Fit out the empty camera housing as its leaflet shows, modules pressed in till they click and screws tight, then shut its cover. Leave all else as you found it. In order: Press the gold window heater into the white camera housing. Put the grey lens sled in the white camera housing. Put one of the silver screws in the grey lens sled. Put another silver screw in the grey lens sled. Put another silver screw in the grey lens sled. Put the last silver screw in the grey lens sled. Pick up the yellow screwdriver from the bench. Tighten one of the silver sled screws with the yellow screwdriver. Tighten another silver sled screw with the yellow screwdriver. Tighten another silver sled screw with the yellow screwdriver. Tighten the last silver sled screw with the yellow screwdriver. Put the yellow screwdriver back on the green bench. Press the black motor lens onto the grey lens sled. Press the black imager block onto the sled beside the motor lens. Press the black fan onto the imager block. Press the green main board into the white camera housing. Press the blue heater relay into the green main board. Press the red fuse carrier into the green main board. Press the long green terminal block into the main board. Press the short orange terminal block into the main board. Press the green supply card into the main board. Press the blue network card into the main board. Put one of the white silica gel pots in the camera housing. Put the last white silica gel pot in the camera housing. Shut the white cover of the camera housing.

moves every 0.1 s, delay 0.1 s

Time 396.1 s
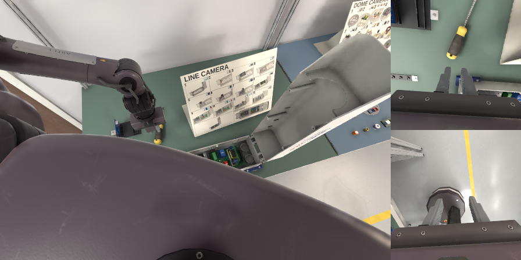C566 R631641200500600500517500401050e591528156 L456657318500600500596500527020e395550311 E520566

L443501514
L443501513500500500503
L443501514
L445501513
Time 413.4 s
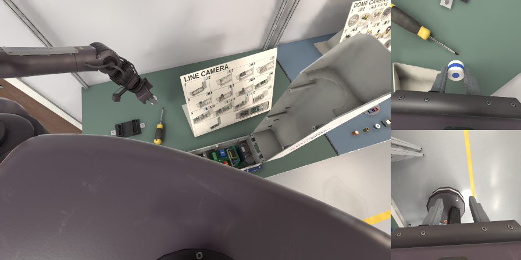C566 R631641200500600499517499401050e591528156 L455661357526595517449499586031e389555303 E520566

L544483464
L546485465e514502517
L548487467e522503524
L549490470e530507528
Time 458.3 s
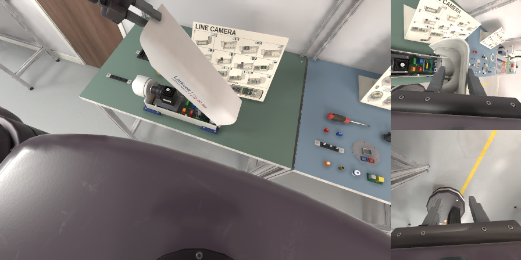C566 R631641201500600499517500401050e591528156 L469582371575564515566428477041e382545293 E520566

L462538513495497498500
L464540512496497498500
L467541512496498498500
L469543511495498498500
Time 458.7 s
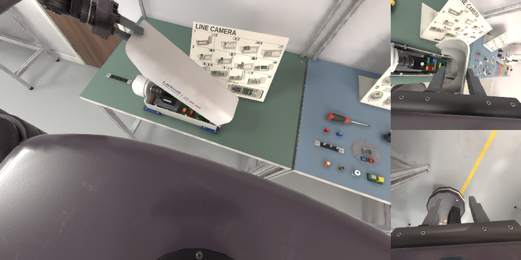C566 R631641201500600499517499401050e591528156 L452598377577562514564424485041e381547292 E520566

L471545510495498498500e509504515
L474546509495498498500e511506519
L476547509495498498500e515510522
L478549507495499498500
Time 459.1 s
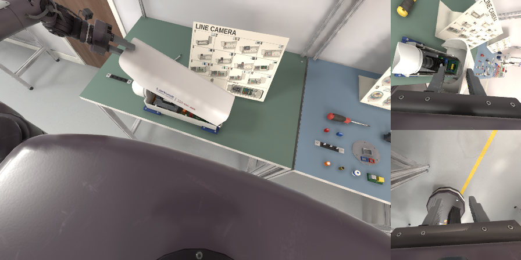C566 R631641200500600499517499401050e591528156 L439618382579560511561421492041e386550299 E520566

L481546506495499499500
L486540504496499499500
L489533503497499499500
L491529502497499499500
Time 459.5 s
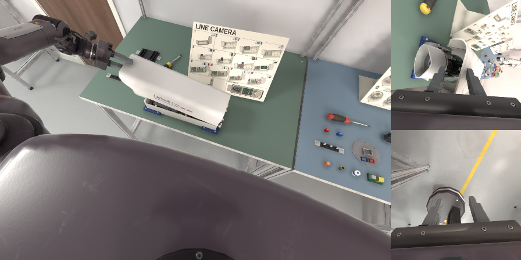C566 R631641200500600499517499401050e591528156 L431639385581558507558419499041e395558309 E520566

L493525502497500499500
L496520501498500500500
L498516500
L499512499
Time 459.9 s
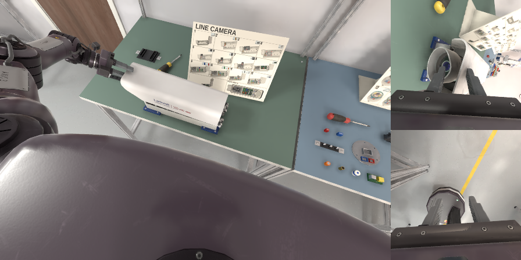C566 R631641200500600499517499401050e591528156 L427650386582557505557418503041e404568314 E520566

L500508499
L501505499
L501504499
L500504499
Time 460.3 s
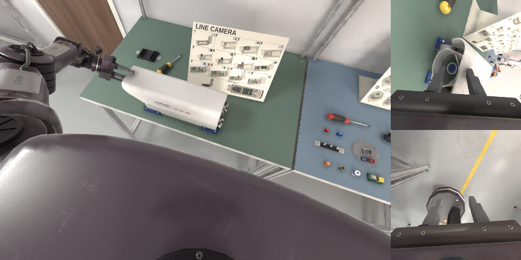C566 R631641200500600499517499401050e591528156 L427655386582557505557418503041e408572315 E520566

L500503499
L500503499
hold
hold
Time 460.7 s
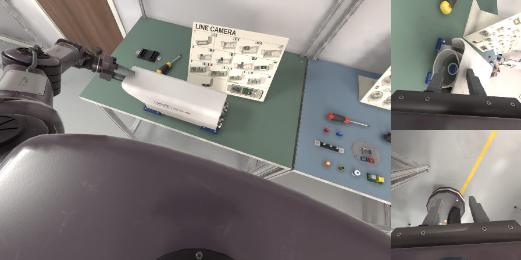C566 R631641200500600499517500401050e591528156 L427656386582557505557418503041e409574316 E520566

L496497499
L491490498
L484482498
L479478497500500500500
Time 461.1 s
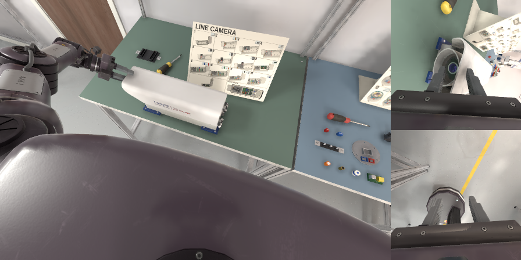C566 R631641200500600499517499401050e591528156 L425654386582557505557418503041e407571315 E520566

L474474497
L471470497
L472471497
L474474497
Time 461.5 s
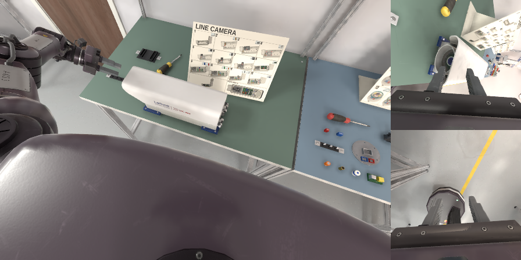C566 R631641200500600499517499401050e591528156 L414643386582557505557418503041e403565314 E520566

L481480497
L487486498
L494492498
hold
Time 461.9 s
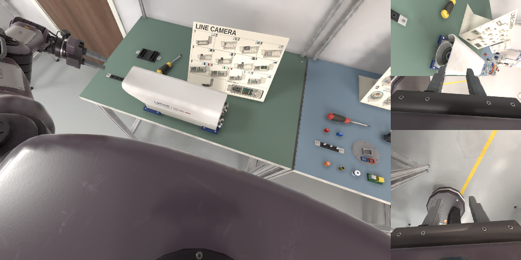C566 R631641200500600499517499401050e591528156 L405634385582557505557418503041e402563314 E520566

hold
hold
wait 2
L502499498
hold
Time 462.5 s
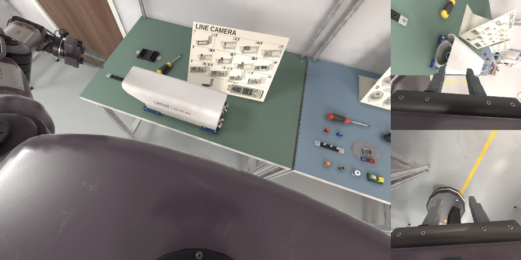C566 R631641200500600499517499401050e591528156 L405634385582557505557418503041e401562314 E520566

L501499498
hold
hold
hold
